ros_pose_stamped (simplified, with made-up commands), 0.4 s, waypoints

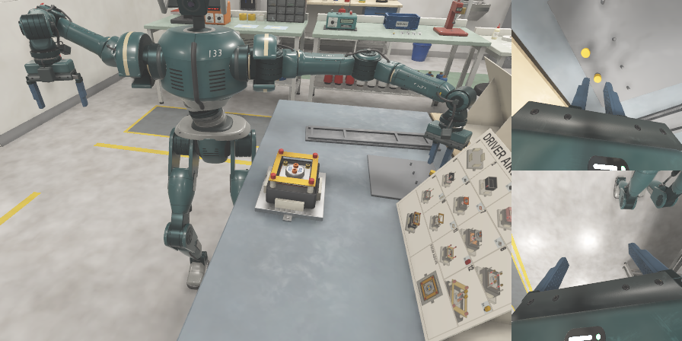R 250 -379 235, 0 0 -100, -18 98 0, 110. L 242 764 64, 1 0 -100, -73 -68 0, 27. Base. Camera 1126 229 604, -83 -3 -56, -5 100 1
right_pose: {position: {x: 0.2497, y: -0.3792, z: 0.2349}, orientation: {x: 0.091, y: -0.996, z: 0.000, w: 0.002}}
right_gripper: {position: 0.1100}
left_pose: {position: {x: 0.2423, y: 0.7639, z: 0.0638}, orientation: {x: 0.917, y: -0.398, z: 0.004, w: 0.000}}
left_gripper: {position: 0.0271}
base: {forward: 0.0000, left: 0.0000, turn_left: 0.000}

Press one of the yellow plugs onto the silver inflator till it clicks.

left_pose: {position: {x: 0.2411, y: 0.7641, z: 0.0527}, orientation: {x: 0.917, y: -0.398, z: 0.004, w: 0.000}}
base: {forward: 0.0000, left: 0.0001, turn_left: 0.000}
